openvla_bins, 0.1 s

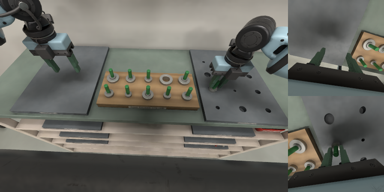R 292 -47 497, 0 56 83, 100 6 -3, 23. L -283 -101 450, 0 56 83, 100 0 0, 67. Base. Head 3 56. Camera 439, 0 -56 -83

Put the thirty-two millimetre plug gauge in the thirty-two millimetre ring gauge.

128 128 128 128 128 128 0 128 128 128 128 128 128 155 128 128 128 128 128
